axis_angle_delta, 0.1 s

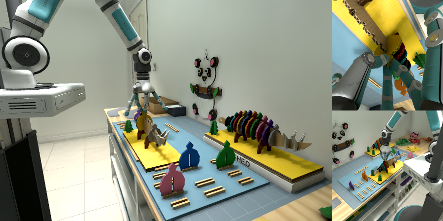R 434 193 176, 0 1 -100, -29 96 1, 2, tips 0 -8 146, 90 -29 145, 6 8 147, -6 8 147, -100 -33 140. Base. Camera 435 -670 371, 12 97 -22, 99 -13 -1

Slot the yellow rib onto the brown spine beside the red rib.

position: 0.0 0.0 -0.8; gripper: 0.8; thumb: 0.0 2.3 -1.7; index: 0.0 0.0 0.0; middle: -1.2 -1.5 -1.2; ring: 1.3 -1.7 -1.4; little: 0.0 0.0 0.0
